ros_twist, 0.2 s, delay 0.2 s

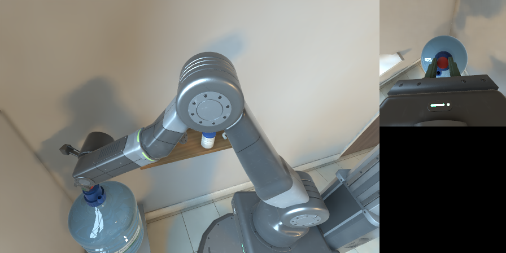R 703 -135 857, 41 -9 -91, -20 -98 0, 28. Base. Camera 402 235 1465, -8 -74 -67, -100 5 6

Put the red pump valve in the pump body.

twist: {linear: {x: 0.002, y: 0.004, z: -0.001}, angular: {x: 0.00, y: 0.00, z: 0.00}}
gripper: {position: 0.000}
cmd_vel: {linear: {x: 0.000, y: 0.000}, angular: {z: 0.00}}
